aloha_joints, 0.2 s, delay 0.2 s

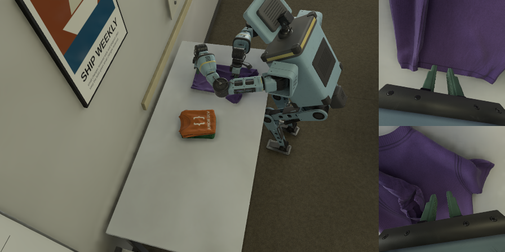R joints 119 -12 -82 89 -97 84 -94, 376 203 38, -5 27 -96, -22 94 27, 23. L joints 117 32 -73 80 72 -95 57, 652 213 38, 17 2 -98, -21 98 -2, 24. Torso joints 251. Base. Camera -148 1505 1638, 33 -45 -83, -88 -47 -10
[2.050, 0.566, -1.268, 1.405, 1.263, -1.653, 1.001, 0.21, 2.083, -0.202, -1.428, 1.559, -1.690, 1.462, -1.632, 0.21, 0.251, 0.000, 0.000, 0.000]

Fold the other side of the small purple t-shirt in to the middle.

[2.066, 0.610, -1.249, 1.435, 1.296, -1.705, 0.989, 0.23, 2.111, -0.211, -1.408, 1.537, -1.672, 1.485, -1.645, 0.24, 0.251, 0.000, 0.000, 0.000]
